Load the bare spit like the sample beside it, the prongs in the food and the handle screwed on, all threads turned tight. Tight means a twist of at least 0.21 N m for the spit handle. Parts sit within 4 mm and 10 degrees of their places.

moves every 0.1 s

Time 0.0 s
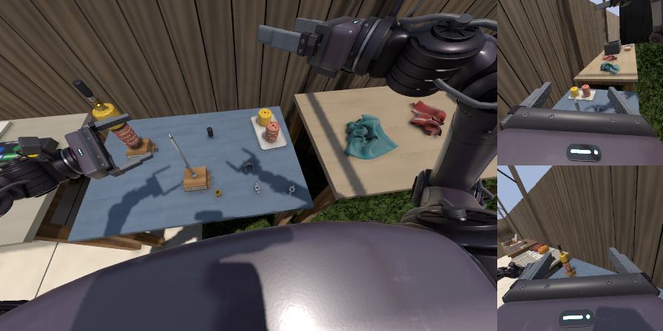C560 R511533337422507562562517577110e606588281 L428583318579507561555533424110e381586198

R501499499 L501499499
B504501502
B515502508
B527504515
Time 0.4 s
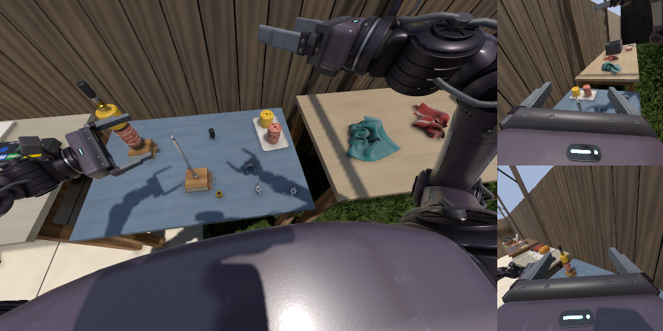C559 R511533337422507562562516577110e606588282 L428583319579507561555533424110e380586200

L498502504 B536505520
B538505520
B532504517
B520503511
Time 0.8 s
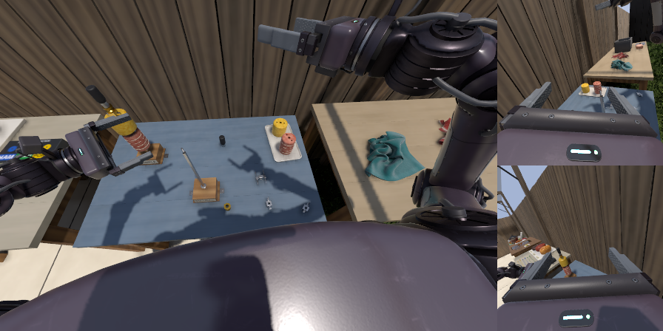C560 R511534336422508562562517576110e608588277 L428584318579507561556532423110e382585195

hold
hold
hold
hold
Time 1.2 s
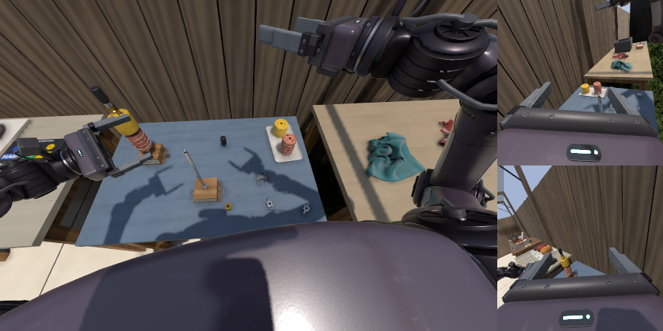C559 R511533336422507562562516577110e606588283 L428583318579507561555533424110e381586199

hold
hold
R500500499
hold
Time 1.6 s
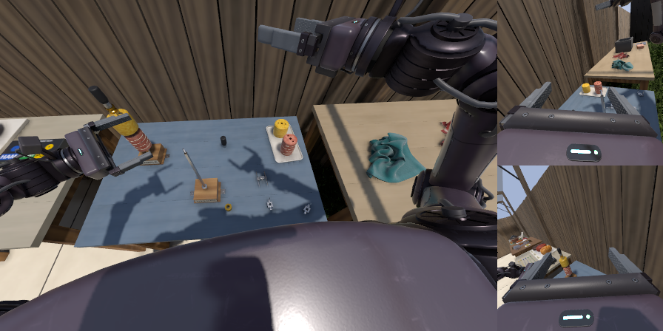C560 R511534336422507562562517577110e607588281 L428584318579507561555533424110e381586198

hold
hold
B500502498
B498510488
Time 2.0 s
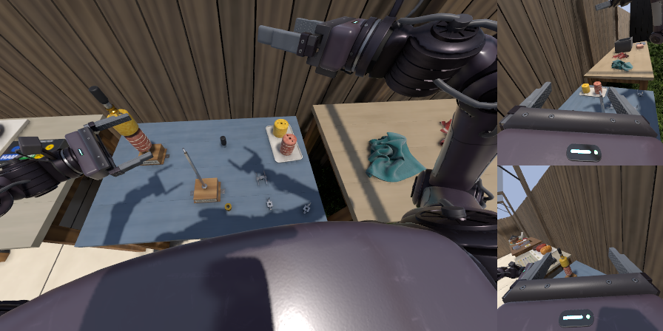C560 R511534337422507562562517577110e606588282 L428583318579507561555533424110e381586198

B494522471
B491535454
B490544443
B490548439
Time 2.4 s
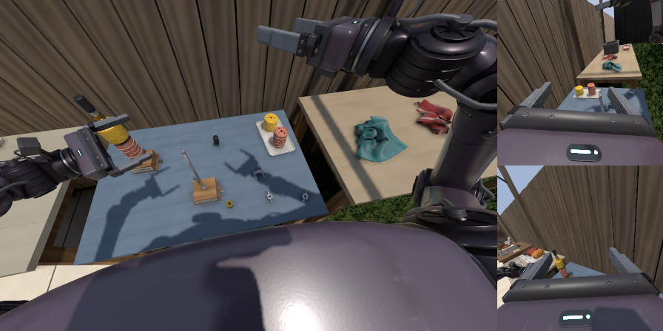C559 R511533336422507562562516577110e607588286 L428583318579507561556533424110e383586196

B490547440
B491541447
B493530460
B496517478
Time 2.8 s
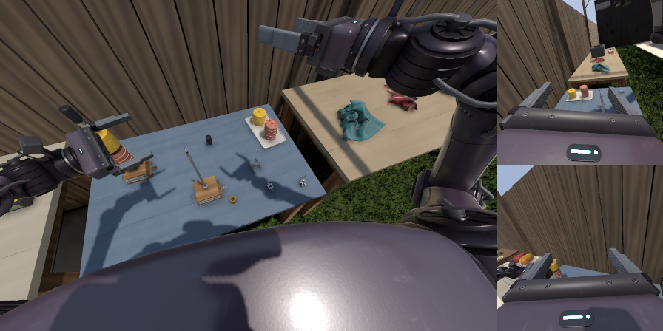C559 R512533337422507562562516577110e608589283 L429584319579507561556533424110e384586199

hold
hold
hold
hold
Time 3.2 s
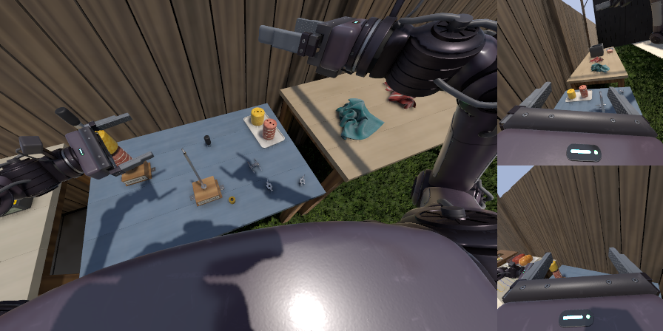C560 R511534337422507562562517577110e605589281 L428583318579507561555533424110e380586198

hold
hold
hold
hold
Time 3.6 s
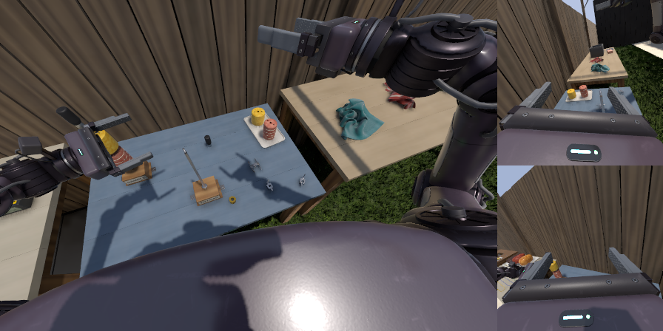C560 R511533336422507562562517577110e607588282 L428583318579507561556533424110e381586198

hold
R502514518498501497485 L494502499492494502500
R502528536496502494470 L486505500485487504500
R502533542496502494500 L483506501482485505500
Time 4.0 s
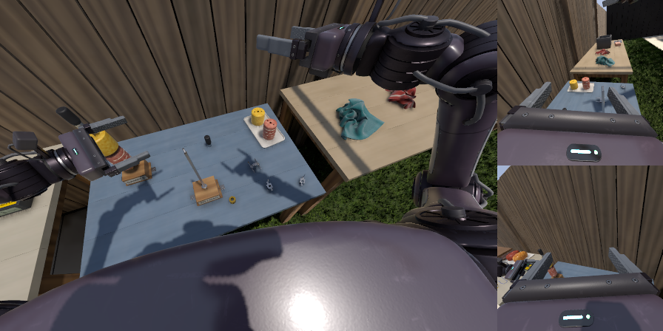C560 R511541347423514563564516575109e606588282 L424585319571519568564524427110e382586196

R503533543496502494460 L483505501482485505500
R503534542496503494464e493502508 L483504502482485505500
R504534540496504494468e492502509 L482504503482485505500
R506536533495505494500e494502506 L481503504482485505500
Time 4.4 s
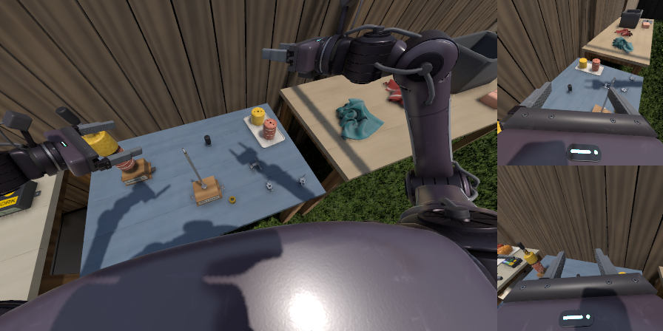C560 R513557366428525565569515571055e604589284 L416587320552544573578510439110e379581197

R508537524495507494492e497504500 L481502503482486505500
R511541513495510494500e500506493 L480501504482486505500
R514544504494512495500e503508486 L480501504483486505500
R516546495493515495500e506509480 L486500503487489504500
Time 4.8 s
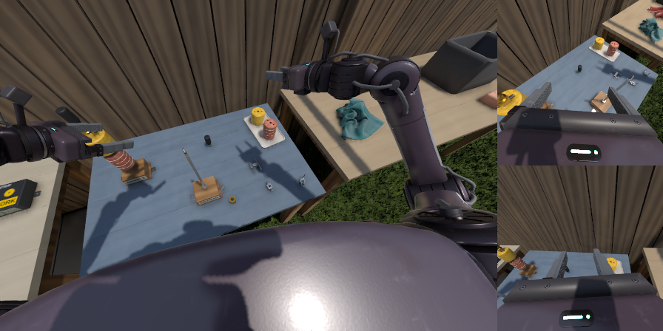C560 R517576371442537572581514558050e604592280 L407588322533566568589501455110e372567204

R518548488493517495500e507510475 L492499501492494502500
R519550484494517495500e507510473 L497499500497497501500
R519550483494517495500e506510474 L499500499
R519550483493518496500e504508475 L501500499500500500500
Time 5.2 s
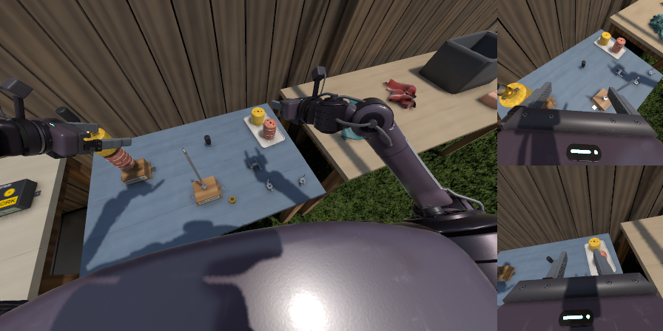C560 R525598365465548581594512533050e608596269 L405588323529569566591500459110e370561207

R519550484493518496500e503505477
R520550484493518495500
R520550483493517495500
R519548482494516496500
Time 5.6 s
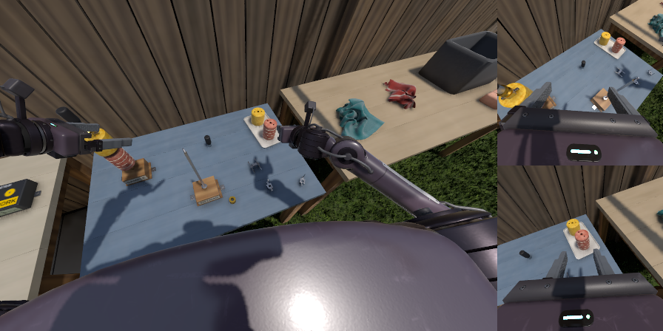C560 R534621357490559581600507506050e611595261 L405588323530569566591500459110e370561208

R519547481494516496500
R520545479495515497500e506485516
R521544477496513498500e500492515 L500499499
R522543473497510498500e498495514
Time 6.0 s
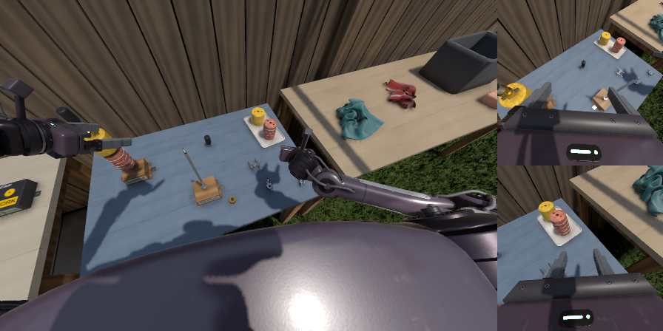C560 R542641348510565576599502485050e614588266 L405588323530569566591500459110e370561207

R522541470498508498500e498496512
R523539468498506499500e498500504
R523538466499505500500
R523537465499504500500
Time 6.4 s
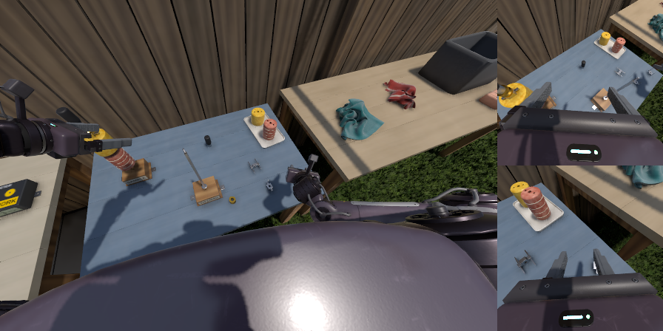C560 R553659334517566573597501477050e614587268 L405588323530569566591500459110e370561207

R522535466499504500500
R517529473
R512520481500502500500
R507511489
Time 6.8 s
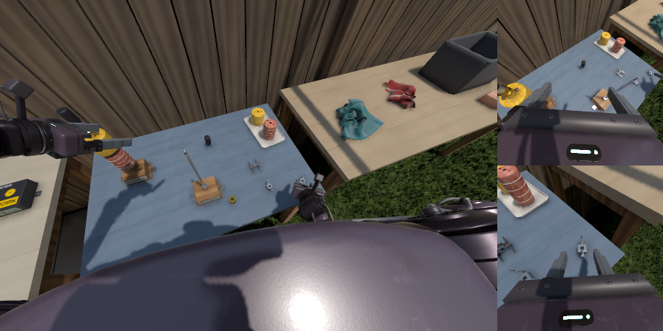C560 R559670324520566572596500473050e614589264 L405588323530569566591500459110e370561208

R503504495
R501501498
R501500499
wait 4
L501499498
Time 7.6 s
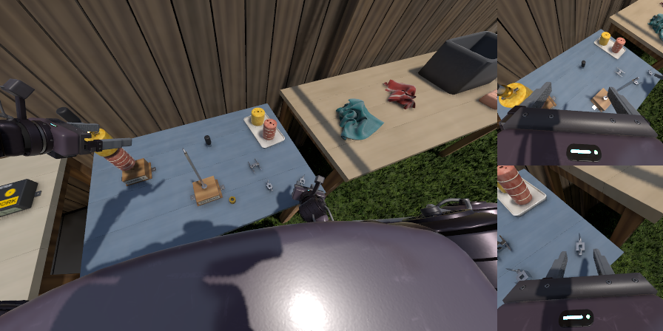C560 R560670324520567572596500473050e614590263 L405588323530569566591500459110e370561208

L502499497
hold
hold
hold
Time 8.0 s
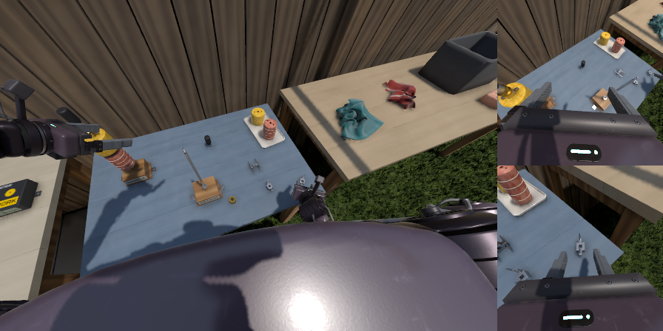C560 R560670324520567572596500473050e614590264 L406588322530569566591500459110e370561207

R503512509500501500500
R506524518500503500497
R506527522500503500500
R506524520500502500500
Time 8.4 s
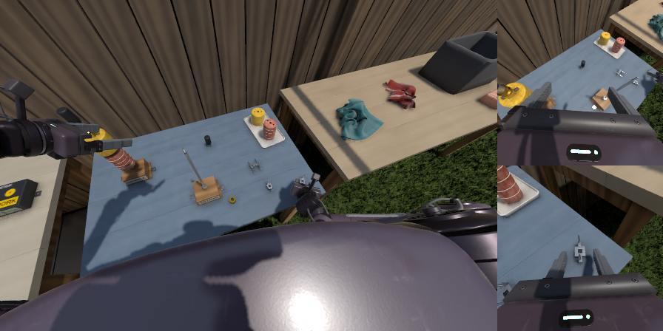C560 R562680332523566571595500470050e612593264 L406588322530569566591500459110e370561207

R505517515
R504511510499501500494
R502505504
R501501501
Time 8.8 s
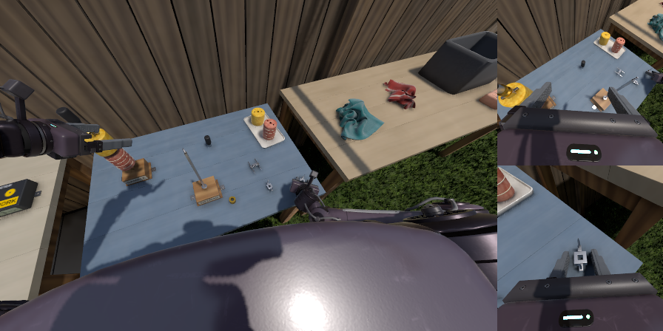C560 R563685336524567571595499469041e610595265 L406588322530569566591500459110e370561207

hold
R500500499500499501460
R500499499500499501460
R501499499501500500473
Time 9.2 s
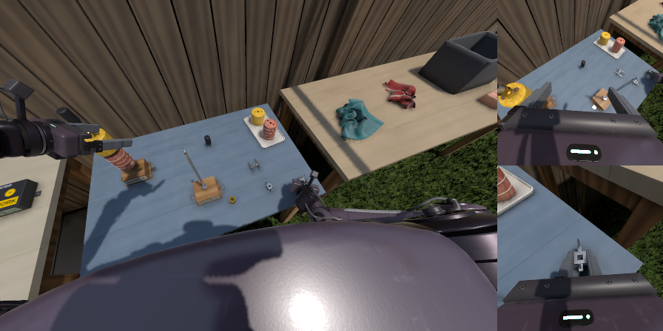C560 R563685336523567571595500469023e610594265 L406588322530569566591500459110e370561207

hold
R500499499500500500500
hold
hold
hold
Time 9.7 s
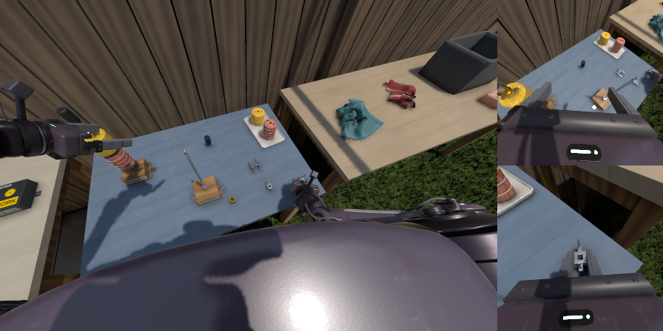C560 R563684336523567571595500469023e610594265 L406588322530569566591500459110e370561207

R499482499
R497466498500498500500
R489464497500494500500
R479470494500489500500
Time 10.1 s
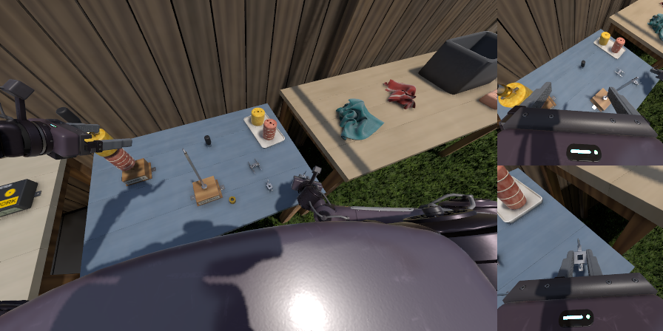C560 R561673335520567572596500474023e614589265 L406588322530569566591500459110e370561207

R468476491501484500500
R459481489501479500500
R455484488500476500500
R454485487500476500500
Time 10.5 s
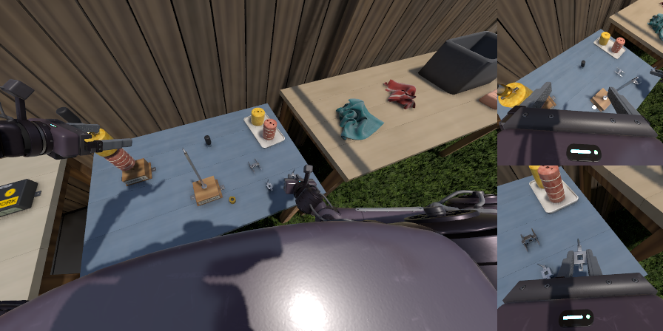C560 R544665331498567574600500503023e616585266 L406588322530569566591500459110e370561207

R454486485500476500500
R455486485500476500500
R455485485500476501500
R455484485500475501500
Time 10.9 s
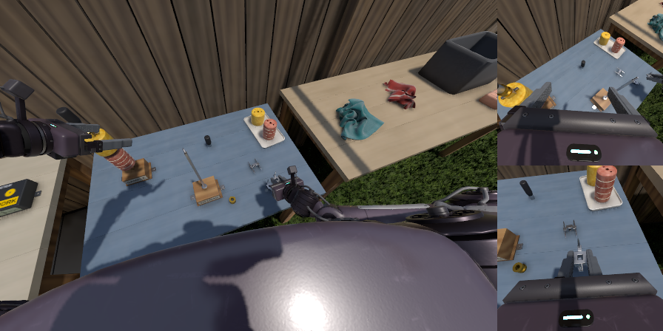C560 R523658324471567569592499539023e616584268 L406588322530569566591500459110e370561207

R455483485500475500500
R457481486500476500500
R459477488499476501500
R462473490499475501500
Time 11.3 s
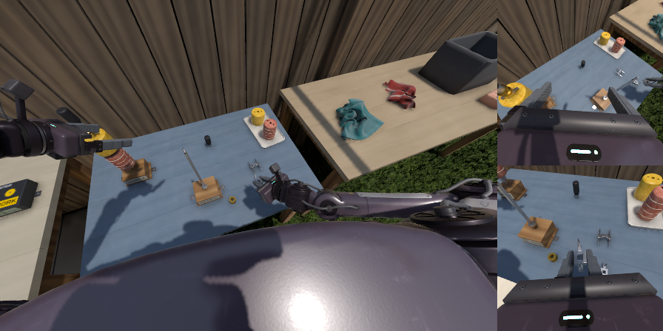C560 R504650318448567553571500570023e616582272 L406588322530569566591500459110e370561207

R466469493500475500500
R469464495500476500500
R472460498499476500500e489493528
R475457500499476500500e485492532
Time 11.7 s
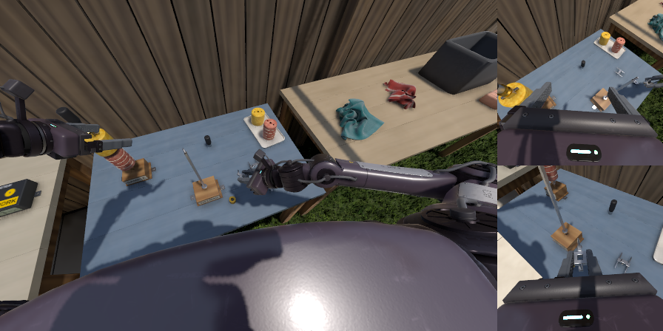C560 R489635316432567530540500591023e612579281 L406588322530569566591500459110e370561207

R476455500500476500500e480492533
R476455500500476500500
R475455499500476500500
R476455499500476500500
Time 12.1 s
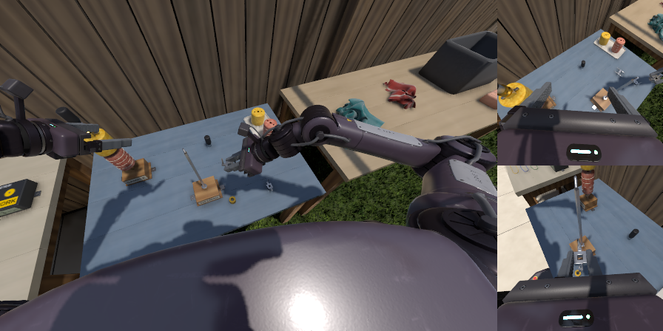C560 R479615316426567504505500600023e602576295 L406588322530569566591500459110e370561207

R476455499500476500500
R478457499500477500500
R483466499500482500500 L501499499
R489476499500487500500
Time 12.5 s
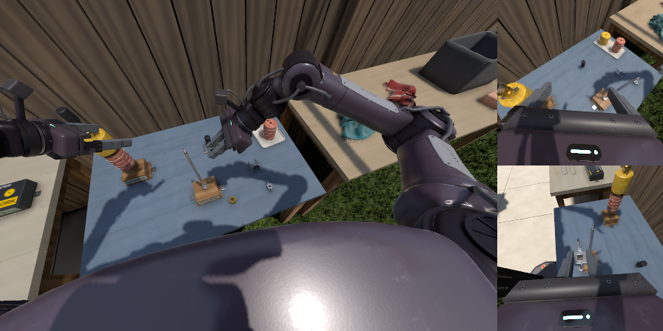C560 R469598315429567479472500596023e588569309 L406588322530569566591500459110e370561207

R495486498500493500500
R499494499500497501500
R501498499
R501499499
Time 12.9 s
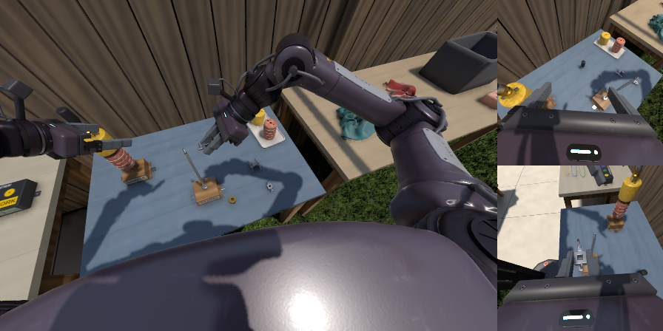C560 R467594315430567474464500593023e584567311 L406588322530569566591500459110e370561207

hold
hold
R483499502
R466498505
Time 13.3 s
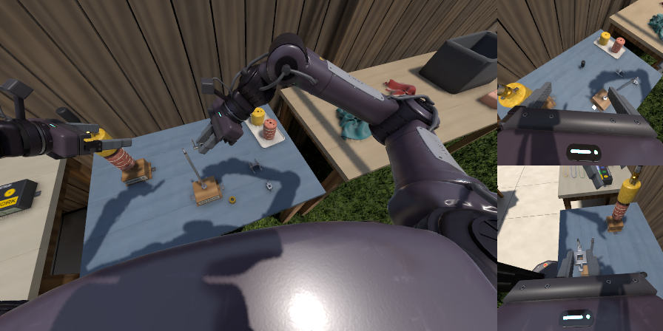C560 R461594316430567474464500593023e580567313 L406588322530569566591500459110e370561207

R459497506
R462497506
R475501503500501500500
R490504501
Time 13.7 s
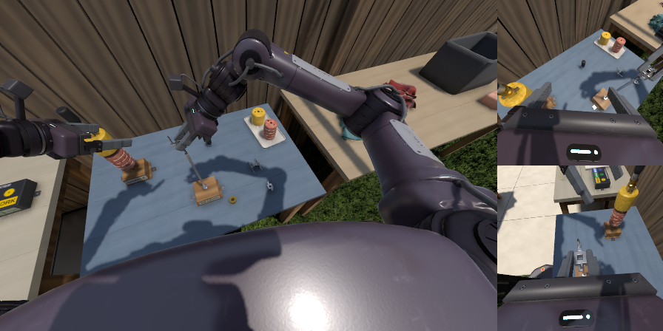C560 R448594318431567474465501594023e567565317 L406588322530569566591500459110e371561207

R499506500
R502508499
R502510499
R501509499
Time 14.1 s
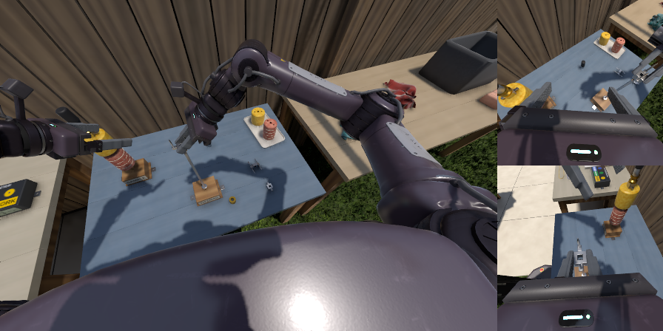C560 R447598318430567474465500594023e566567317 L406588322530569566591500459110e370561207

R501505499
hold
hold
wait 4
R502498499
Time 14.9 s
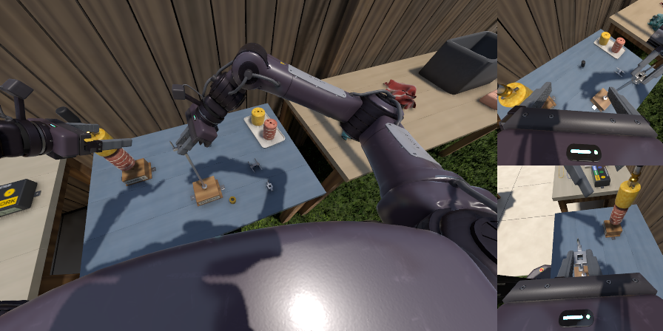C560 R448599318430567474465500594023e566568317 L406588322530569566591500459110e370561207

hold
hold
hold
R501509499
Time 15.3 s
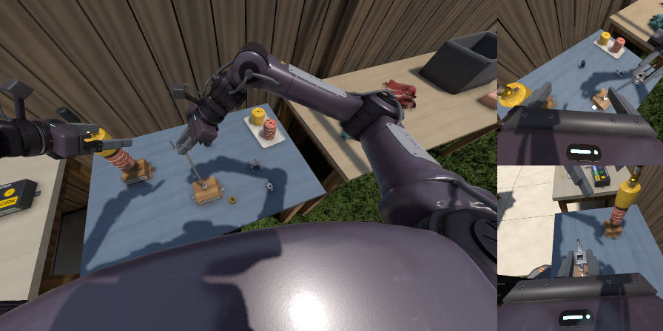C560 R448599318430567474465500594023e566568317 L406588322530569566591500459110e370561207

R501521499
R502532499
R502539499
R502544499
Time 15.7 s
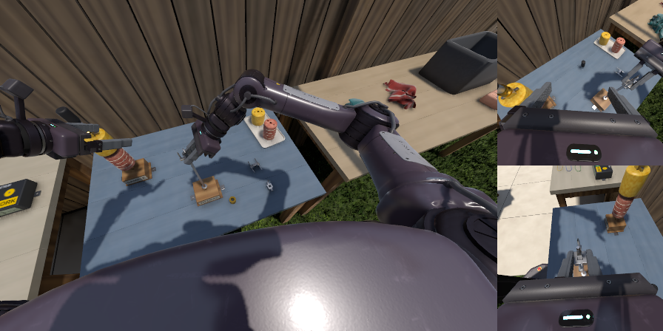C560 R448615318430567474465500594023e567574315 L406588322530569566591500459110e370561207

R501546499
R501547499
R501547499
R502546499
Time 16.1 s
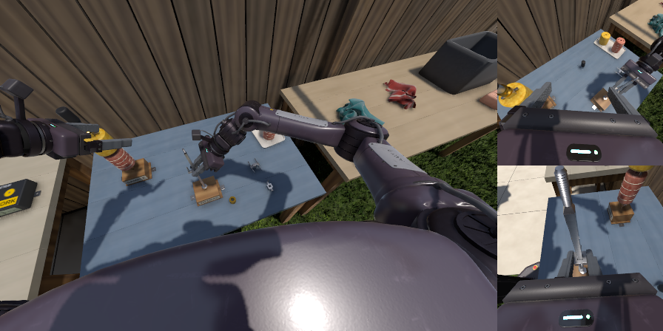C560 R448636318430567474465500594023e567582312 L406588322530569566591500459110e370561207

R502546499
R501546499
R501545499
R502540500
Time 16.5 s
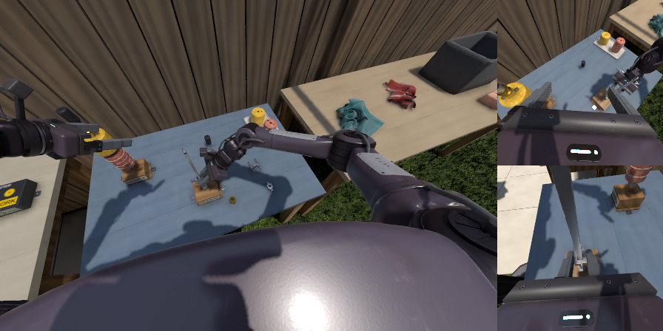C560 R448657318430567474465501594023e564589309 L406588322530569566591500459110e370561207

R502534499
R501522499
R501512499
R501504500
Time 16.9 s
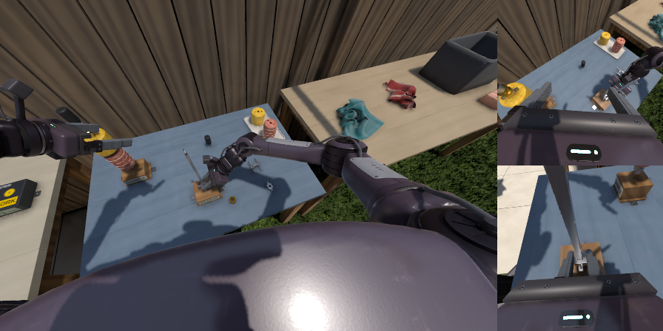C560 R448666318430567474465500594023e561592307 L406588322530569566591500459110e370561207

hold
hold
hold
R502500499500500500518
hold
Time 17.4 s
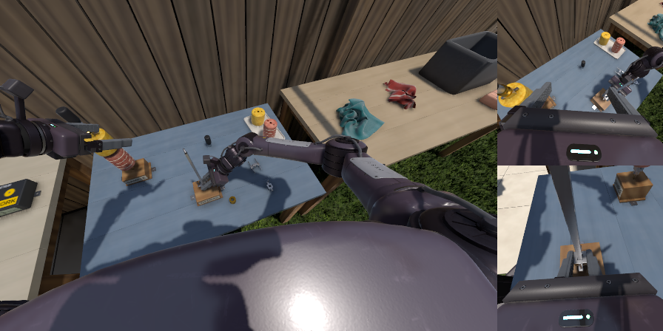C560 R448666319430567474465500594023e561592307 L406588322530569566591500459110e370561207

hold
R501500499
hold
hold
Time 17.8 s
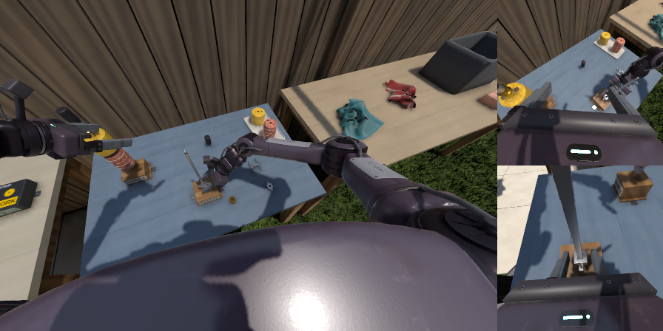C560 R448666318430567474465500594041e561592307 L406588322530569566591500459110e370561207

R504498500500500500504
R520492506
R537486513500500500506
R544484517500503500500
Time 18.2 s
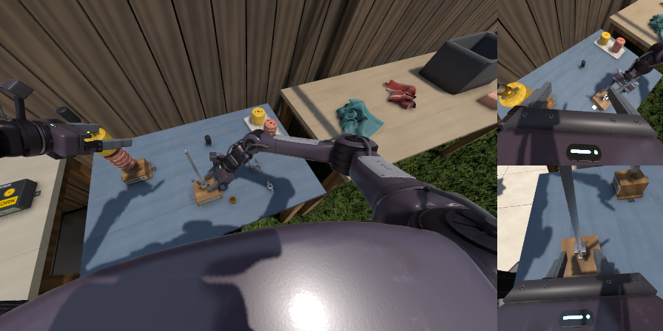C560 R456663322430567474465500594051e568590307 L406588322530569566591500459110e371561207

R545486518500507501510
R545490520500513501500
R544493522500518501512
R544495524501521501500
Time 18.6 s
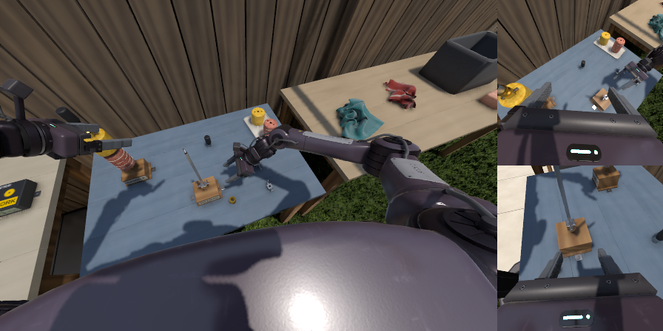C560 R475658331426566488484500599073e587587301 L406588322530569566591500459110e370562207

R546495525501522501511
R546495525500522501500
R545495525500522501508
R543497528501522501500
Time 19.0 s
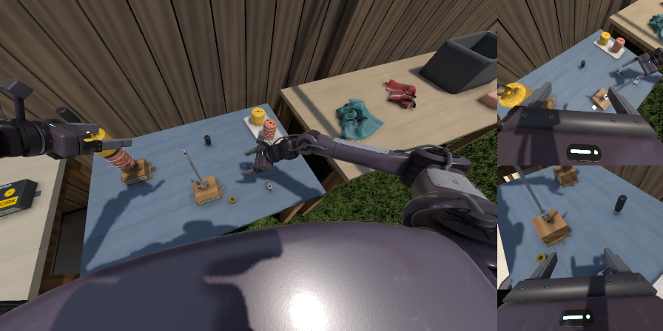C560 R495656343426566514517499598092e603583290 L406588322530569566591500459110e370561207

R540498531501523501505
R537500534501523501500
R533502538501523501500
R529505542501523501500
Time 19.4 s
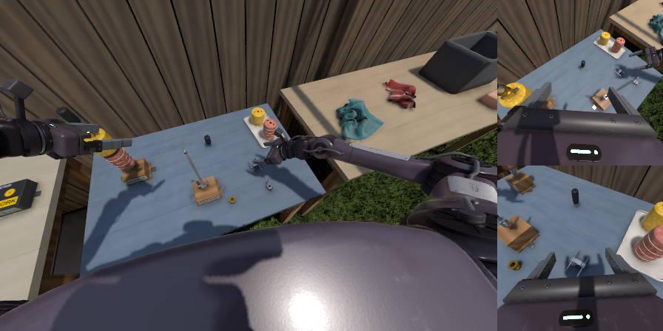C560 R511657358434564539550499586097e609581284 L406588322530569566591500459110e370561207

R526506545501523501500
R524507547501523501500
R523507547501523501500
R522508547500523501500
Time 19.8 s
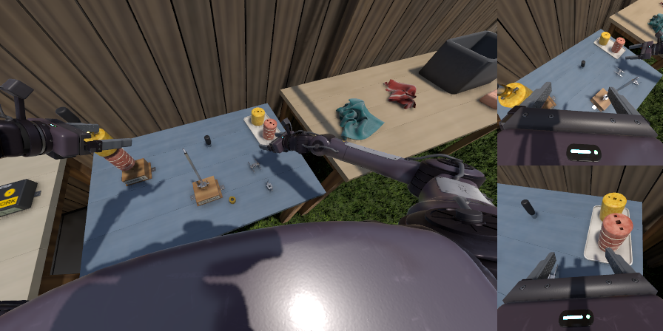C560 R522660379451563560577499564097e604586286 L406588322530569566591500459110e370561207

R522507545500523501500
R518505535501518501500
R512503524501513500500
R507501513501507500500
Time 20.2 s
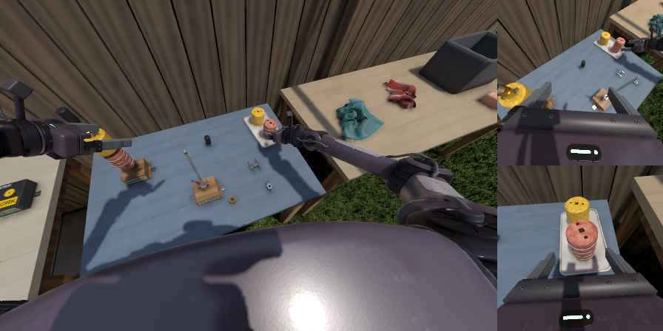C560 R530663395469562572592500540097e597591290 L406588322530569566591500459110e370561207

R503500504500503500500
R501500501
hold
R500499499
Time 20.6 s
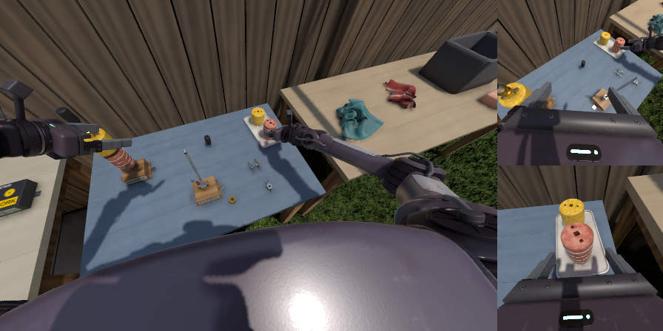C560 R530663397470562573593500537097e596591291 L406588322530569566591500459110e370562207

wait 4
R500500498
hold
R500499499
hold
hold
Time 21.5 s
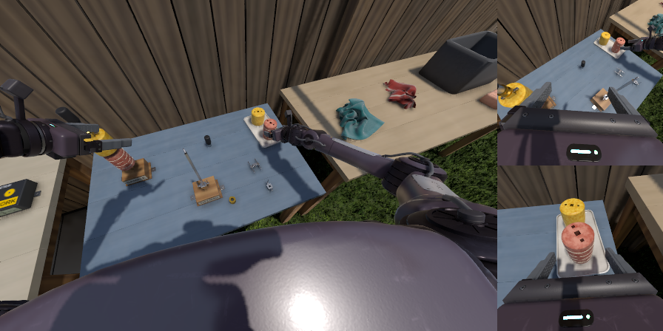C560 R530663397470562572593500538097e596591291 L406588322530569566591500459110e370561207

R495509510501498500497
R490518521501497500500
R489521523500497500500
R490517521
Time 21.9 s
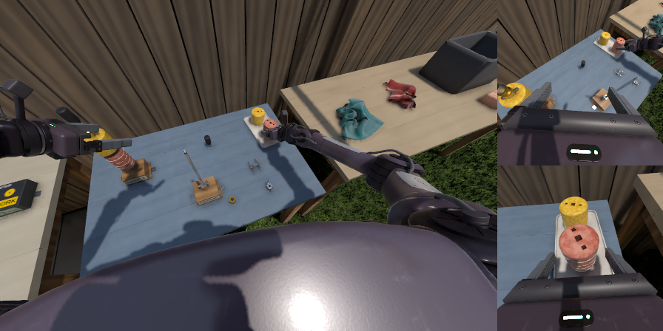C560 R527670404468562572591500541097e586594296 L406588322530569566591500459110e370561207

R493513515501499500500
R496508509501500500497
R499503504
R500500500500500500497
